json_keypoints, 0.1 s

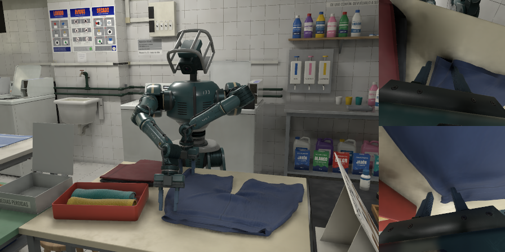R 704 -126 843, 44 -6 -90, 14 99 0, 44. L 320 -49 839, 0 0 -100, 33 94 0, 49. Base. Camera 1827 -70 1397, -98 2 -22, 3 100 -2
{"right": {"points": [651.2, -118.4, 950.6, 699.2, -157.5, 843.0, 708.1, -94.6, 842.9]}, "left": {"points": [320.0, -48.3, 959.3, 331.0, -15.9, 839.1, 308.0, -81.5, 839.4]}, "base": [0.0, 0.0, 0.000]}

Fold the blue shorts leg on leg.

{"right": {"points": [653.1, -119.0, 947.3, 701.2, -158.2, 839.8, 710.2, -95.3, 839.7]}, "left": {"points": [320.1, -48.2, 954.5, 331.3, -15.8, 834.4, 308.3, -81.4, 834.7]}}
